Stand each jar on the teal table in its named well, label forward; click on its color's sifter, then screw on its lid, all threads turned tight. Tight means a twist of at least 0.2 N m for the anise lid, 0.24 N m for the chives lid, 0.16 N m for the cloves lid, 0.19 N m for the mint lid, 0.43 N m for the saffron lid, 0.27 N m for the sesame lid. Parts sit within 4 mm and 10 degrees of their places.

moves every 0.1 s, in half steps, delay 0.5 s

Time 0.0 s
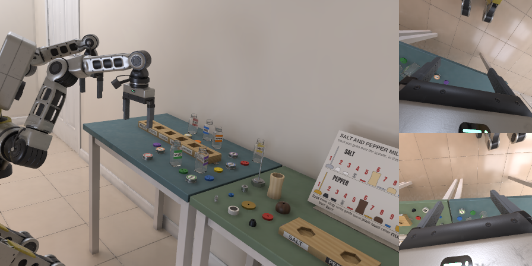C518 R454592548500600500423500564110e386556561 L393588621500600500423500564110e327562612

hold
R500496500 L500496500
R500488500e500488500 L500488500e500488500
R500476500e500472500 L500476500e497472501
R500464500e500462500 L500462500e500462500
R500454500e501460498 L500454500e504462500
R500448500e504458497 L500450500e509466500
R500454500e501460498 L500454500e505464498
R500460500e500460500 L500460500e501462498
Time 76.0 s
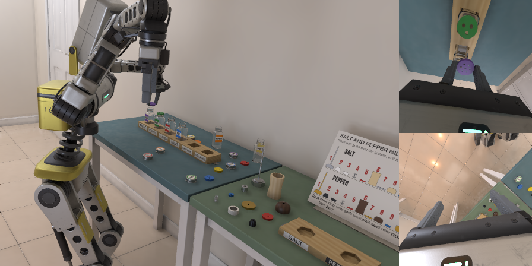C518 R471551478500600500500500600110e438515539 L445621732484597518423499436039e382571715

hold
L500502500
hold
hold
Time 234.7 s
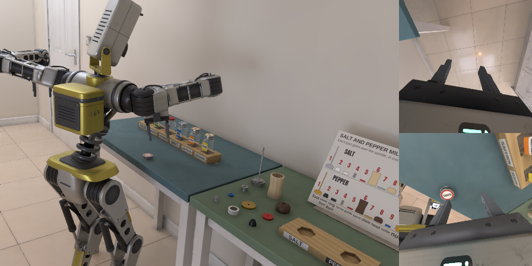C518 R464638632523596481592486537070e517566618 L301620717500600500404500471063e287566646

R495518497498492504500
R498510499
R500506500500500500500
hold
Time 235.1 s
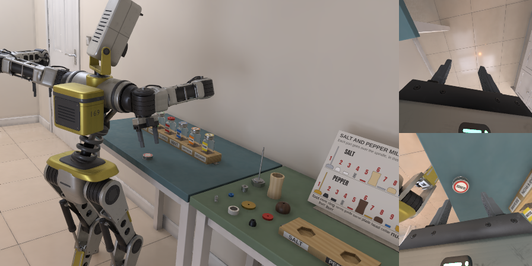C518 R456644628526594478567499574070e510572628 L301620717500600500404500471063e287566646

R500502500
hold
hold
hold
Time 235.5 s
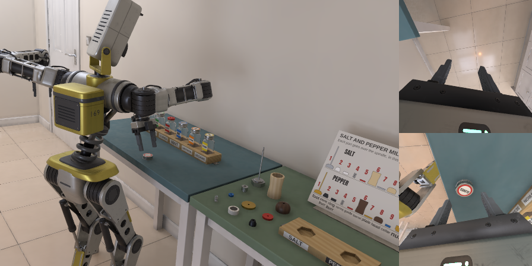C518 R456647627526594478564500577070e510574628 L301620717500600500404500471063e287566646

R500510500
R502520501
R503532499e493516505
R501540498e495520506
R500534500e495522506
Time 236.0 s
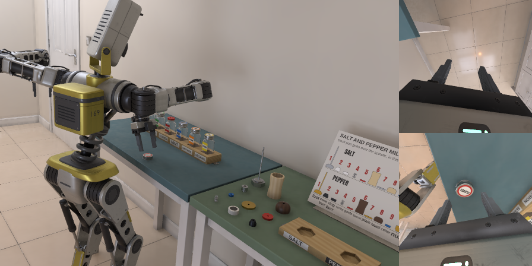C518 R456647627526594478564500577070e510574629 L301620717500600500404500471063e287566646

R500524500e495512506
R500512500e496504503
Re501504498
hold
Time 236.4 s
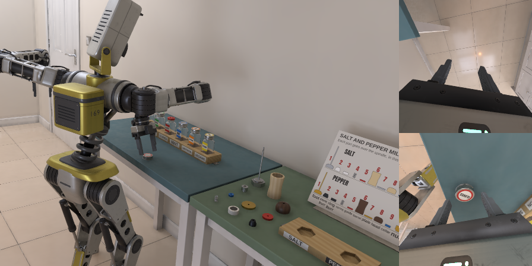C518 R456654627526594478564500577070e509578630 L301620717500600500404500471063e287566646

R500500500500500500465
hold
hold
hold
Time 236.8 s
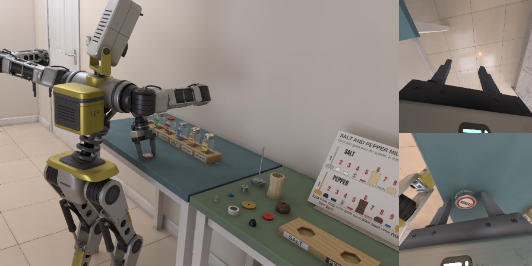C518 R456657627526594478564500577070e509580630 L301620717500600500404500471063e287566646

hold
hold
R501488503500498500500
R501472507501494503500
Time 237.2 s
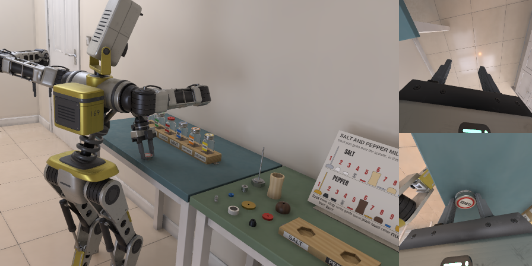C518 R456657627526594478564500577045e509580630 L301620717500600500404500471063e287566646

R506460523504480506500
R512454539504462511500
R519454561506442514500
R524454581510426516500
R526452591513416513500
R528450597516410508500e519466462
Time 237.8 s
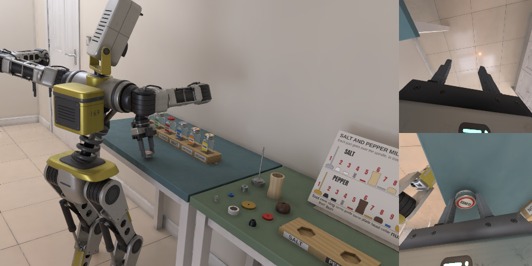C518 R456651630525595481558501581045e510576628 L301620717500600500404500471063e287566646

R527450598517406502500e518470464
R527448598519406498500e518480464
R528448597521408490500e515484470
R528448597523410485500e510486476
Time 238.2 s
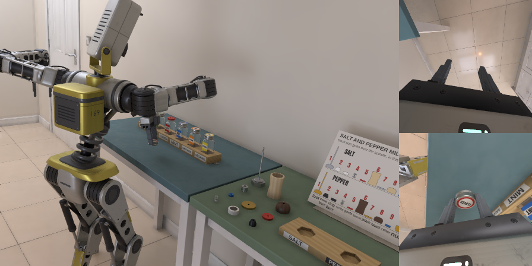C518 R461641646520598500509498600045e515568621 L301620717500600500404500471063e287566646

R527452598525412481500e507492481
R527458594525416477500
R524470581524426474500
R521482569522438473500
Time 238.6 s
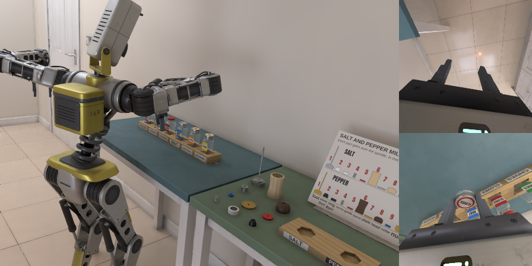C518 R467629668512596525442486580045e519563613 L301620717500600500404500471063e287566646

R514498552517454479500
R510510534512470486500
R506516519507484490500
R503514508504494496500
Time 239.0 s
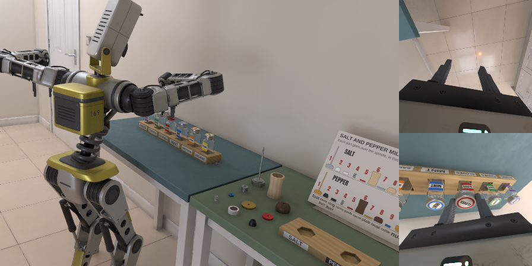C518 R473620688504588548405489528045e520562610 L301620717500600500404500471063e287566646

R499510502
R500506500500498500500
R500504500
hold
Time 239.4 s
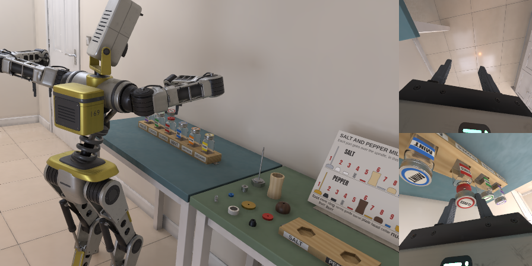C518 R476621697501582557400500502045e520564611 L301620717500600500404500471063e287566646

hold
hold
R496510496
R494518490
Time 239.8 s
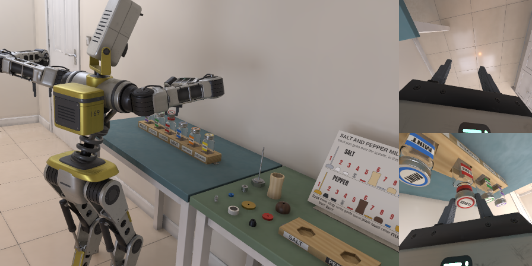C518 R476623697501582558400500501045e521565611 L301620717500600500404500471063e287566646

R496518494
R500510500
R500504509
R500502513496500500500
R501504512484500501500
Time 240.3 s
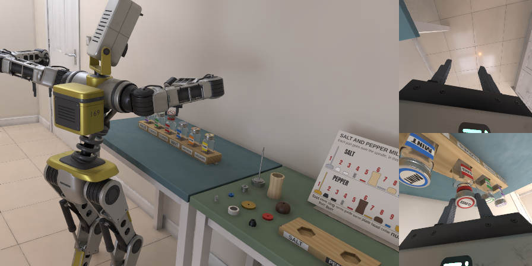C518 R475624697501582558400500501045e521566611 L301620717500600500404500471063e287566646

R499508506472500502500
R499512502466500501500
R496514498466500501500
R497516496479500503500
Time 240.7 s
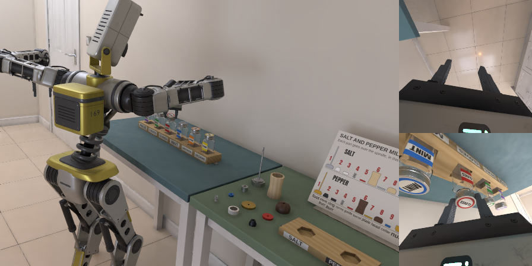C518 R475626697501582557400500501045e520567612 L301620717500600500404500471063e287566646

Re494498508
R498516499
hold
hold
